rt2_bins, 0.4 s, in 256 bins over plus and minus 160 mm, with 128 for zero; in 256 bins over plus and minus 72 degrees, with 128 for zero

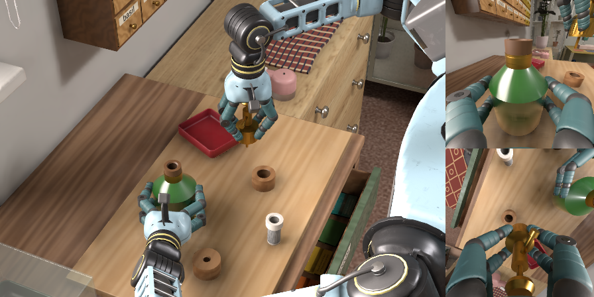R 456 -228 171, 1 0 -100, 85 53 1, 20, tips 19 -18 129, 19 18 130, -19 17 130, -19 -17 130. L 545 -94 72, 34 -93 -16, -94 -34 0, 76, tips 19 44 131, 19 -48 131, -19 -47 131, -19 45 131. Camera 22 765 1073, 33 -67 -66, -91 -42 -2

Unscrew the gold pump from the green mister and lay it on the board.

0 119 115 94 128 128 125 243 128 128 128 128 128 128 128 128 128 128 128 128 128 128 128 128 128 128 116 128 128 128 128 128 128 128 128 128 128 128 128
